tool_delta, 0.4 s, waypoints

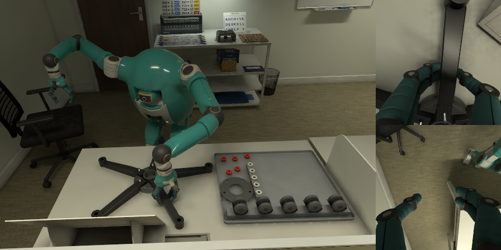R -728 680 1275, 0 100 -1, 100 0 2, 67, tips 0 -43 145, 12 41 147, -12 42 147. L -104 842 704, 4 100 -1, -86 3 -51, 26, tips 0 41 145, 12 -1 146, -12 -2 146. Base. Camera 872, -2 56 83, 100 3 0

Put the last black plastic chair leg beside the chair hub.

R500500500500500500501t500500500i500499500m500500500 L500503499499500504485t500469492i500523486m500521487 B500500500
